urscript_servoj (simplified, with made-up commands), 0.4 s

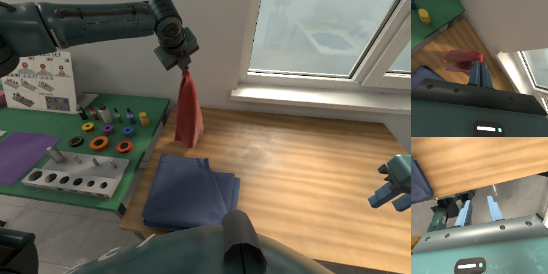R joints 69 84 -66 131 -90 94 47, 319 -331 1041, -1 -1 -100, 0 -100 1, 36. L joints 106 31 -104 81 73 -63 -82, 662 167 1136, 63 1 -78, 52 -75 40, 3. Torso joints 465. Base. Head 9 46. Camera 109 12 1394, 69 11 -72, 15 -99 0
right: servoj([1.2103, 1.4600, -1.1556, 2.2892, -1.5638, 1.6489, 0.8250])
right: rq_move(173)
left: servoj([1.8510, 0.5454, -1.8185, 1.4139, 1.2656, -1.0943, -1.4366])
left: rq_move(248)
set_torso([0.465])
set_base([0.000, 0.000, 0.0000])
set_head([0.1514, 0.8004])

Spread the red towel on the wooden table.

left: servoj([1.9424, 0.4907, -1.8257, 1.4432, 1.2411, -1.0881, -1.5909])
left: rq_move(255)
set_head([0.1489, 0.7996])
